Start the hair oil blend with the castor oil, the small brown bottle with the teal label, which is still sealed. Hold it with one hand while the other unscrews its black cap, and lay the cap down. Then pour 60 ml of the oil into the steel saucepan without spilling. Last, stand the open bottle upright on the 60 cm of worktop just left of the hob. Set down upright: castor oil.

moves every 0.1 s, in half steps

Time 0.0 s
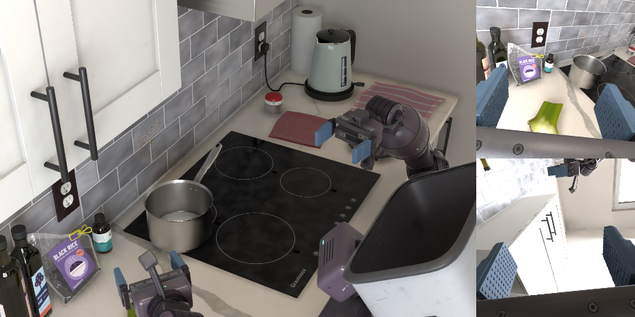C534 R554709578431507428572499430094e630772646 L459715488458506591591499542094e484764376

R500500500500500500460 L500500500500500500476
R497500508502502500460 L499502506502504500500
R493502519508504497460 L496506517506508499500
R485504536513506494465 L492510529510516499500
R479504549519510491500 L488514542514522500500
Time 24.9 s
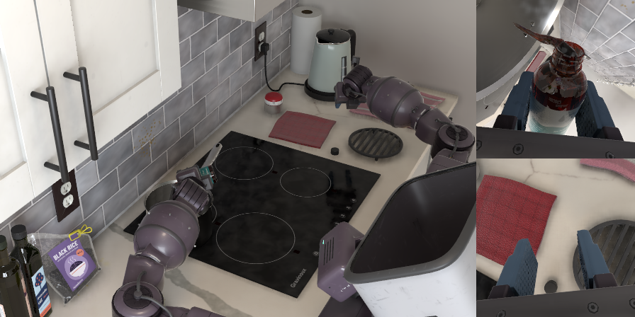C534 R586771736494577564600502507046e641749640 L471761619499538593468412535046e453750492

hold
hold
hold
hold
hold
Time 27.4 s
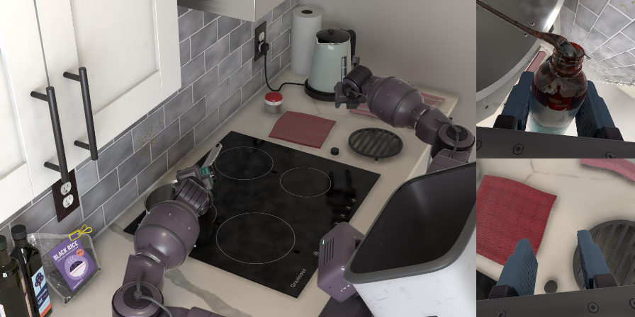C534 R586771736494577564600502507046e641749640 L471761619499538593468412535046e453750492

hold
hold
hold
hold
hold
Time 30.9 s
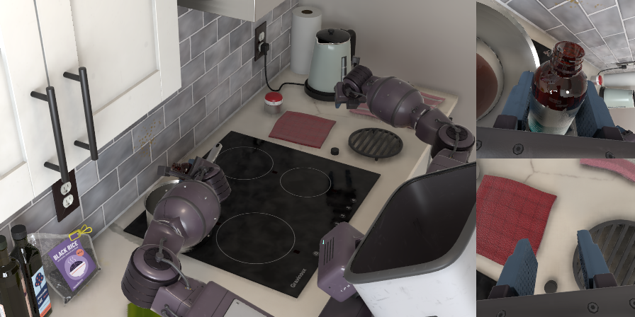C534 R586771736494577564600502507046e641749640 L468755618462539584544428554046e460730497

L488490498489500540500
L485492496491500540500
L485494496491500538500
L483498496491500538500
L485496496491500536500
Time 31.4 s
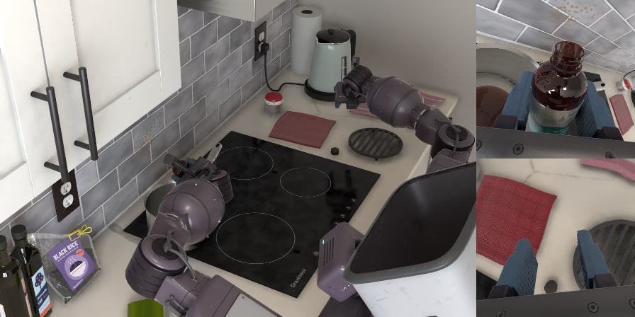C534 R586771736494577564600502507046e641749640 L464754617450531581565452559046e463725498

L486496490493500535500
L489494479493498535500e507476493
Re500492498 L495494452491498536500
L504492425491496536500
L508490400493496533500
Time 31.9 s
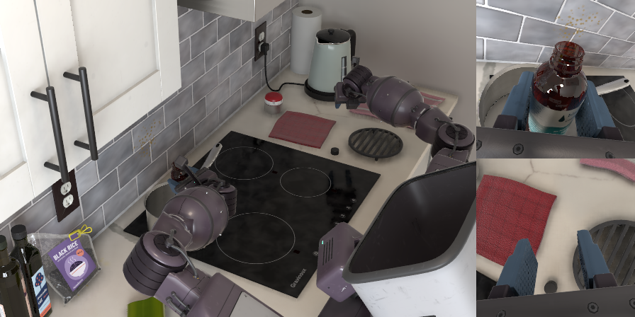C534 R586771736494577564600502507046e641748640 L463752606441520578575478563046e463719494

R500498498 L511492393492496531500
L513496391492496529500
L513506393492496527500e478498432
L513530403495496521500e472520445
L509560418498496512500
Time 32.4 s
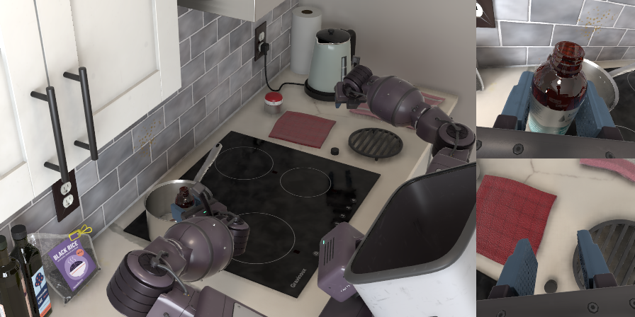C534 R586770736494577564600502507046e641748640 L467755580435511575575499566046e458716477

L507586436499496504500
L506596445
L507596451e478552503
L506590457500498500500
L504580471
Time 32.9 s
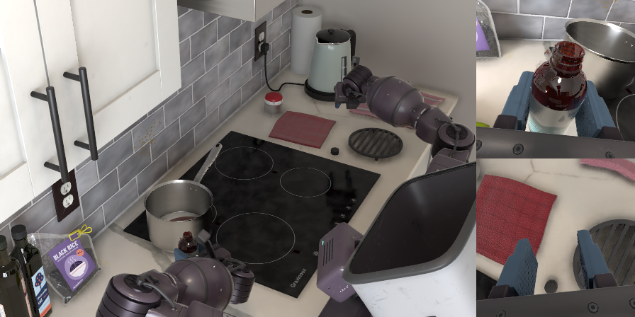C534 R585771736494577564600502507046e641748640 L468777567433510574574500567046e452728475

L504570483
L503556492
L501544496
L500532500
L500522500e501510510
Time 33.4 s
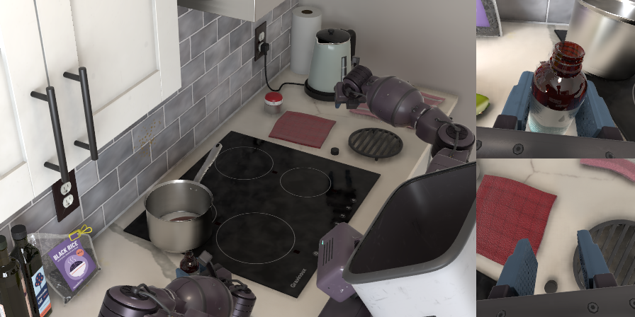C534 R585771736494577564600502507046e641748640 L469790566433510573574500567046e450738478

L500512500
hold
hold
hold
hold
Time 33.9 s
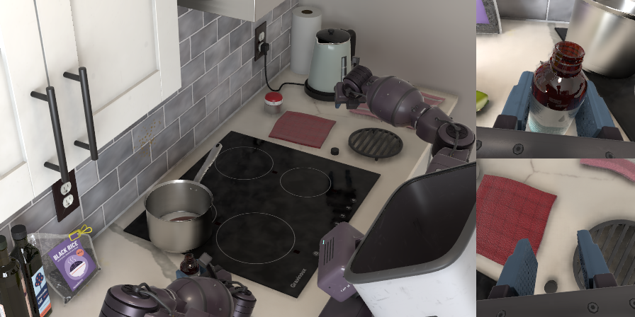C534 R586771736494577564600502507046e641748640 L469790566433510573574500567046e450738479

hold
hold
hold
hold
L500502500500500500534
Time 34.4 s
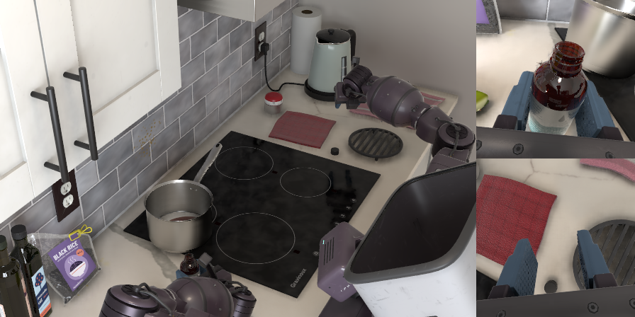C534 R586771736494577564600502507046e641748640 L469790566433510573574500567046e450738479

hold
hold
hold
hold
L500498500
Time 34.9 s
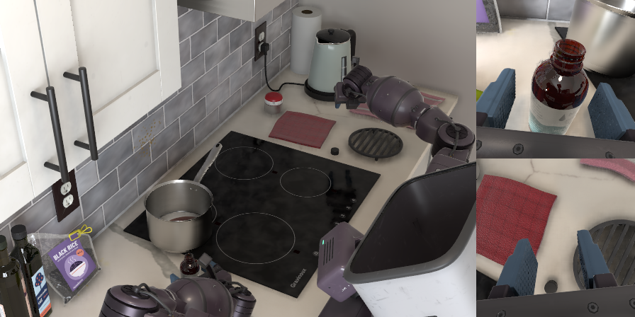C534 R585771736494577564600502507046e641748640 L469791566433510573574500567080e450739479

hold
hold
hold
hold
L500498498
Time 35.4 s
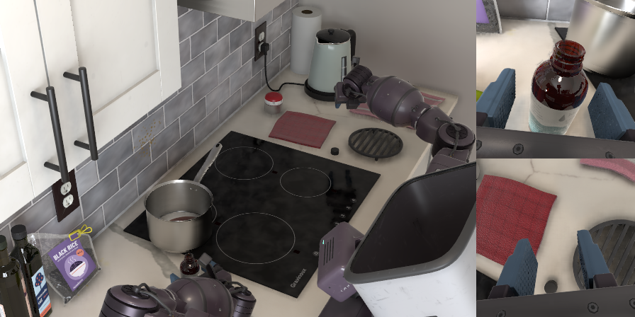C534 R586771736494577564600502507046e641748640 L469791566433510573574500567080e450739479

L509496489
L521490477
L535474463498502498500
L542456454495502497500
L533432465489506491500
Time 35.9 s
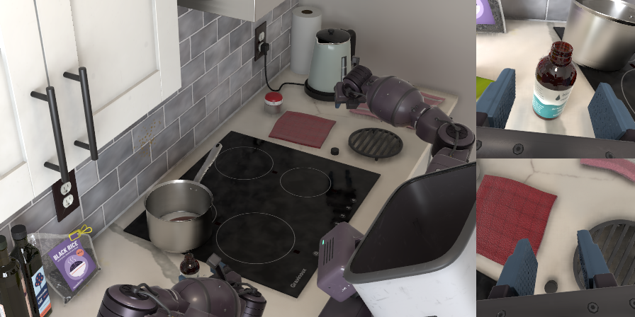C534 R586771736494577564600502507046e641748640 L476784558434513574575500566080e450735476

L516412486482510486500e519410433
L500398502480514485500e528398415
L497394506480516485500e528420409
L492396513482518486500e520450414
L487400520484518488500e511480432
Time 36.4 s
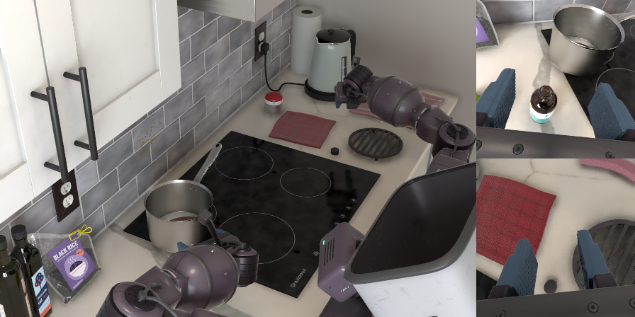C534 R586771736494577564600502507046e641748640 L476759559447533578583501556080e456716456

L485410524488518490500e505492447
L487420522491516493500e501500465
L492440513493514495500e503500481
L490460512494510497500e499506490
L495478507
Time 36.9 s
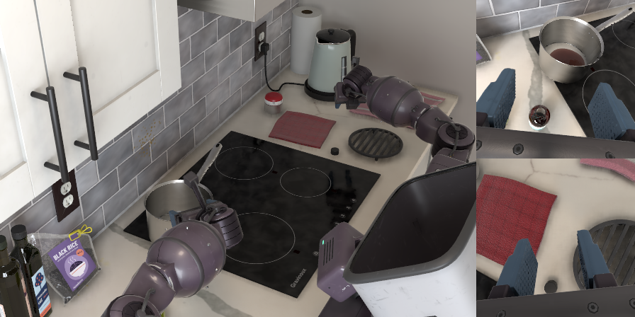C534 R585771736494577564600502507046e641748640 L473743563458542580589500546080e456715448

L498490502
hold
hold
hold
hold
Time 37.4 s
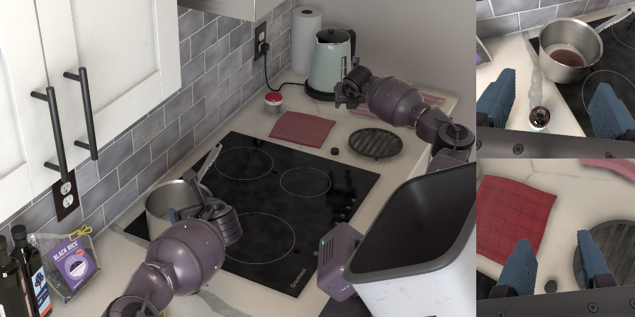C534 R585771736494577564600502507046e641748640 L473742563458542581589500546080e456715448

hold
hold
hold
hold
hold
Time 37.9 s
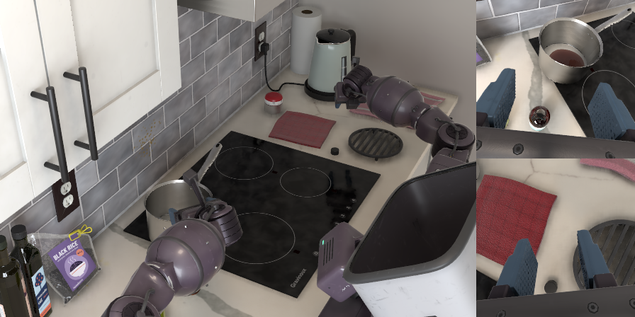C534 R586771736494577564600502507046e641748640 L473742563458542581589500546080e456715448

hold
hold
hold
hold
hold
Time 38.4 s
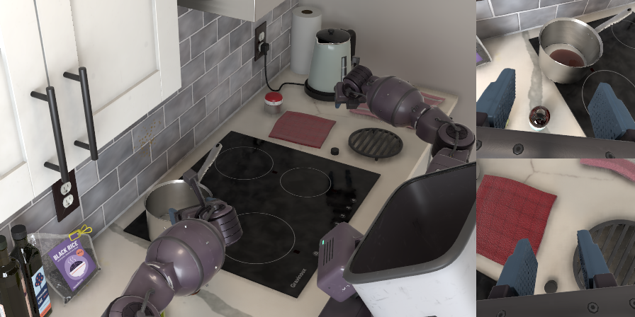C534 R586771736494577564600502507046e641748640 L473742563458542581589500546080e456715448

hold
hold
hold
hold
hold
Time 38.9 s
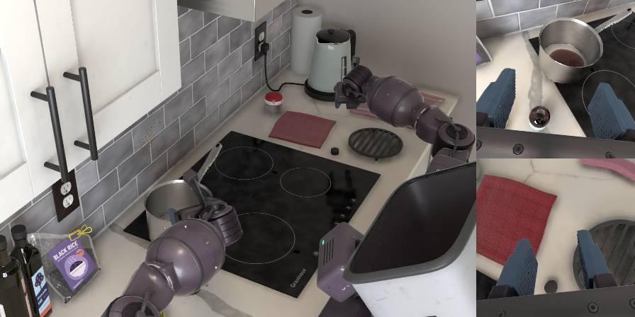C534 R586771736494577564600502507046e641748640 L473742563458542581589500546080e456715448

done
